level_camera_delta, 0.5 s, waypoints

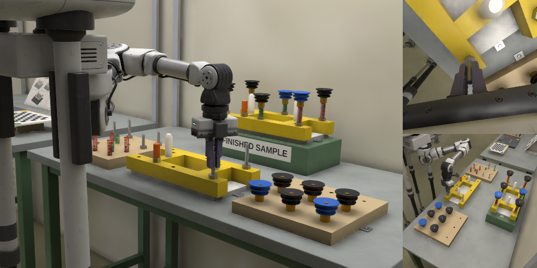R 39 343 1265, 0 100 0, 92 0 39, 9. Base. Camera 407, 0 21 98, 100 -2 0

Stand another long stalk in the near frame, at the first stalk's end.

R500502500500500500515 B500500500
